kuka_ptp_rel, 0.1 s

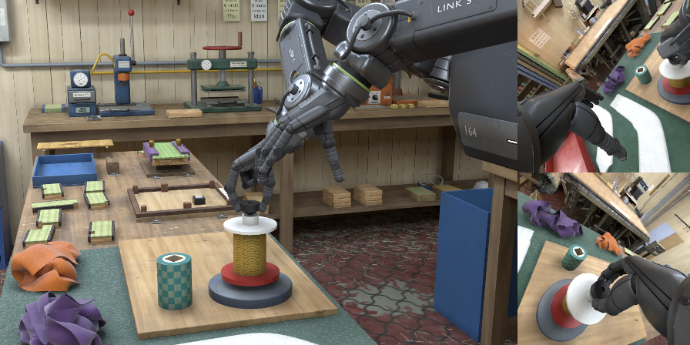R joints 113 18 -125 106 71 -76 124, 533 -85 165, 1 0 -100, 83 -55 0, 26, tips 11 21 104, 20 59 105, 5 59 105, -8 35 47, -18 35 43. L joints 125 45 -122 113 81 -50 52, 534 136 266, 0 0 -100, -94 34 0, 81, tips 13 10 103, 18 -89 104, 3 -90 105, -11 -90 102, -24 -88 86. Torso joints 720. Base. Camera 852 909 459, -31 -92 -22, -95 32 0

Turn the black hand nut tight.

R: PTP_REL {A1 0.80, A2 2.74, A3 -1.18, A4 2.61, A5 -4.30, A6 5.98, A7 -7.07}
R: GRIP(28.3)
R: SET_thumb({thumb_x -0.3, thumb_y -1.2, thumb_z 0.0})
R: SET_index({index_x -0.1, index_y 1.4, index_z 0.0})
L: PTP_REL {A1 -0.07, A2 0.00, A3 -0.04, A4 0.04, A5 -0.15, A6 0.06, A7 0.11}
SET_torso({t1 0.8})
